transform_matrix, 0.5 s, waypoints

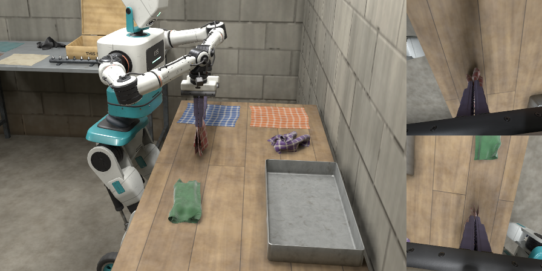R 416 -257 154, 0 0 -100, -98 -18 0, 3. L 393 -138 133, 5 -29 -96, 98 18 0, 3. Base. Camera 914 -1910 876, -25 88 -41, 96 28 0
right matrix: 0.178 -0.984 0.000 0.416 -0.984 -0.178 0.002 -0.257 -0.002 0.000 -1.000 0.154; gripper: 0.003
left matrix: -0.171 0.984 0.054 0.393 0.940 0.180 -0.290 -0.138 -0.295 0.001 -0.955 0.133; gripper: 0.003
base: 0.000 0.000 0.000

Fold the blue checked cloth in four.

right matrix: 0.177 -0.984 0.001 0.416 -0.984 -0.177 -0.001 -0.257 0.001 0.000 -1.000 0.154; gripper: 0.001
left matrix: -0.171 0.984 0.052 0.393 0.940 0.179 -0.289 -0.137 -0.294 0.000 -0.956 0.133; gripper: 0.006
